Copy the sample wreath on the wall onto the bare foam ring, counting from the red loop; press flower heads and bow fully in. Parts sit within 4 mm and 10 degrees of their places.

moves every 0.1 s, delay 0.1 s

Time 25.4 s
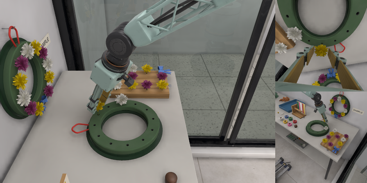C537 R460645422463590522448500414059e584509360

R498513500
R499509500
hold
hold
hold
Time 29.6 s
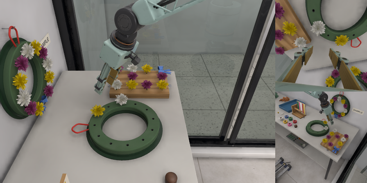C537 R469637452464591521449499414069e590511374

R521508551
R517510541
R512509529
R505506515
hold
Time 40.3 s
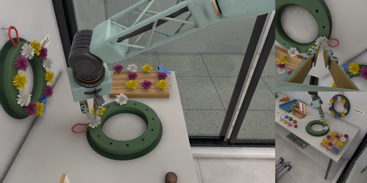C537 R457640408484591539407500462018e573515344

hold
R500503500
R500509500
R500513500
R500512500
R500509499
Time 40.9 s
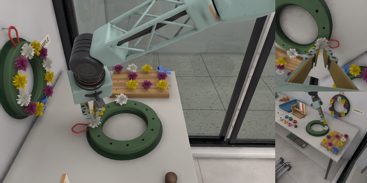C537 R457644408484591539407500462018e572516344

R499510500
R500511500
R500512500
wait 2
R500498500
R501484503500500499540
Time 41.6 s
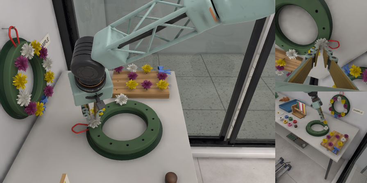C537 R457644408484591539407500462018e572516344

R507475514500499500540
R514474529500499500540
R521488543499498500540
R524497550499497500527
R526501554500497500500
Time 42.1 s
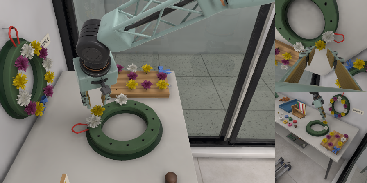C537 R463636421484591539408500460058e579511352

R526501554500498500500
R526502553500498500500
R526501553500498500500
R526501553501497500500
R526501553501497500500
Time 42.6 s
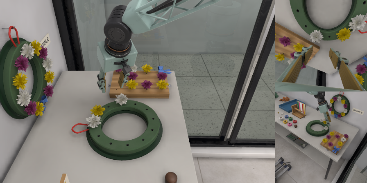C537 R476636448482591537410500456069e587510368

R527501553
R526502554500498500500
R525505553500498500500
R524507551501498500500
R520509540
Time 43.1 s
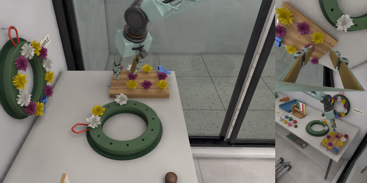C537 R489638476480591535412500452069e594514384

R515508529
R507506514
R502502505
hold
hold
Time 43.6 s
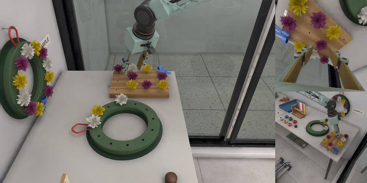C537 R494641486480591536413500451069e595515388

R500509500
R500516500
R500521500
R500518500
R500515500
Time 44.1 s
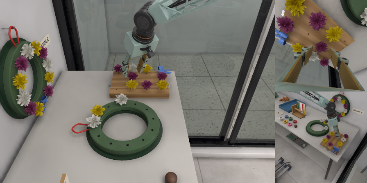C537 R494647486480591536412500452069e594518389

R500514500
hold
hold
R500499500
R500500500500500500483
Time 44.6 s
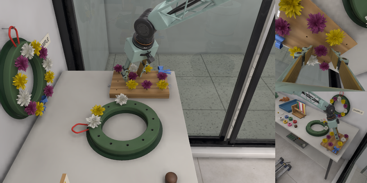C537 R494651486480591537412500452069e593520390

hold
hold
hold
hold
hold
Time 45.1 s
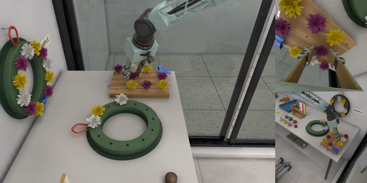C537 R494651486480591537412500452052e593520390

hold
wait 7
R500489500
R500477500
R500463498
R498459494
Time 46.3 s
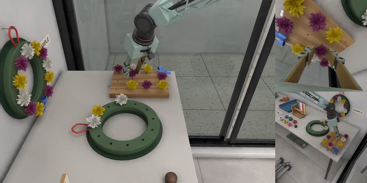C537 R494641486480591537412500452052e595516388

R493461480499498500500
R488469464500496500500
R484484452500494500500
R483494446500494499500
R483501446499494499500
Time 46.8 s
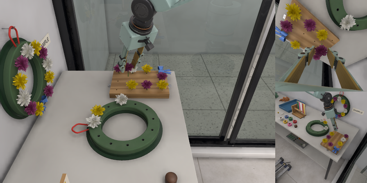C537 R487630465477591535417500445052e597505376

R482501445499494500500
R482500445499494500500
R482500445499494500500
R482500445499494499500
R483499445499494499500
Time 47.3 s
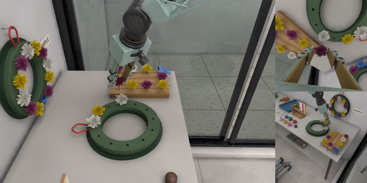C537 R478630436473590533423501436052e594499362

R482500445499493500500
R482501445498493500500
R482500445498494500500
R482500445498494500500
R483501446499494500500
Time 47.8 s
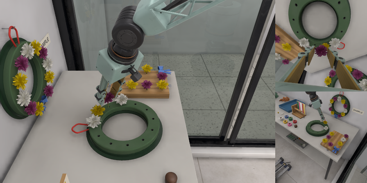C537 R470630411470591530430500429052e591496348

R484502450499494500500
R487509459499495500500
R490517471499496500500
R495524484
R498524493
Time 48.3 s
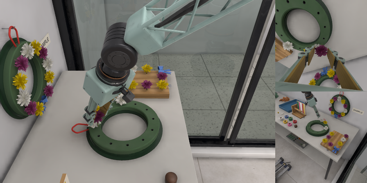C537 R464636392469591528435501424052e587497340

R500515499
hold
hold
hold
R500507500
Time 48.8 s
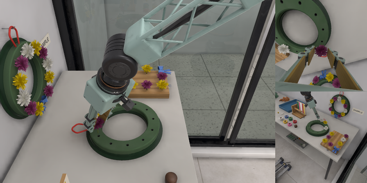C537 R464640392468591527435500424052e586498340

R500512500
R500515500
R500513500
R500512500
R499512501
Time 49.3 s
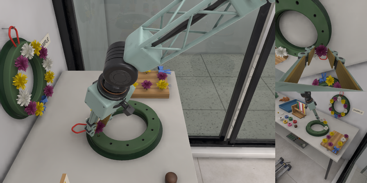C537 R464646392468591527435500424052e584501341

R499508501
hold
hold
hold
R500500499500500500517
hold
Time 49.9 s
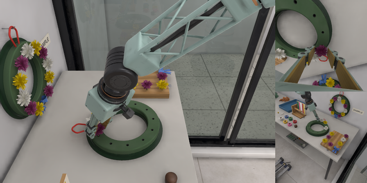C537 R464648392468591527435500424052e583502341

hold
hold
R500495501
R499487502
R497481503
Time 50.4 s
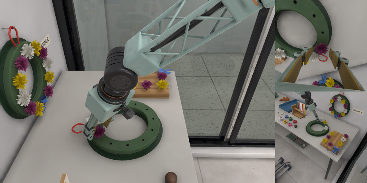C537 R464647392468591527435500424069e583501341

R494481504
R495487504
hold
hold
hold
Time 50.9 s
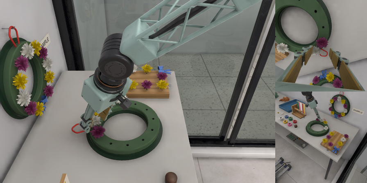C537 R462641393468591527435500424069e584500341

R500500500500500500460
R500500500500500500460
R500500500500500500460
R500500500500500500460
hold
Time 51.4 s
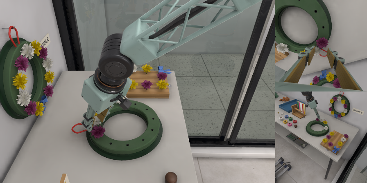C537 R462641393468591527435500424036e584500341

hold
hold
hold
R500503500
R500509500
R500513500
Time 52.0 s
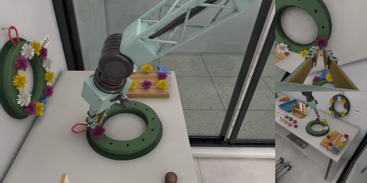C537 R462641393468591527435500424018e584501341

R500512500
R500509500
R499511500
R500512500
hold
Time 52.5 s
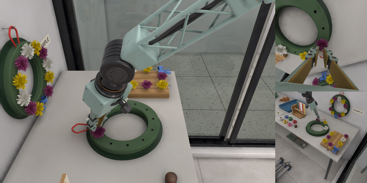C537 R462644393468591527435500424018e583502342

hold
R499499500
R500487502500500499540
R503476513500499500540
R508472526500499500540
R512484541499498500540
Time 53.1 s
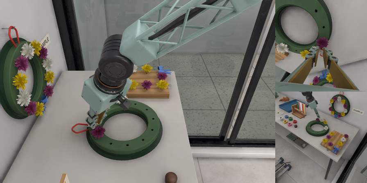C537 R464637398468591527436500423028e587499343

R514496550499498500540
R516501555500497500527
R516501555
R517501554501498500500
R516502555501498500500
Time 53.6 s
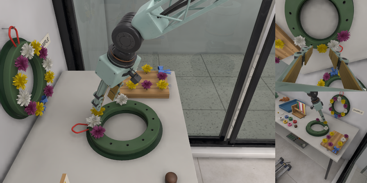C537 R471636425467591525439500421069e591501359

R516501555501498501500
R516500555500498501500
R517501555500498500500
R516502554501498500500
R516501554501498501500
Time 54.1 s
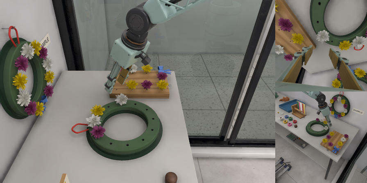C537 R479636451466591523442499418069e595506375

R516501554501498501500
R517501555501498500500
R515502555501498500500
R516501555501498500500
R516502555501498501500
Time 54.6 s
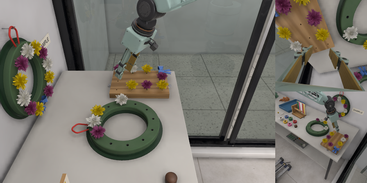C537 R487637481466592521446499416069e599515392

R516504553502498501500
R515507551502498501500
R512510541
R508509530
R504505515
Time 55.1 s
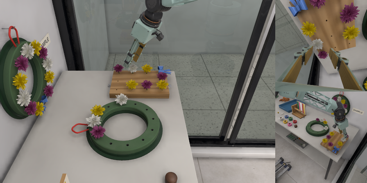C537 R494640503465591520449499414069e602527406

hold
hold
hold
R500508500
R500516499
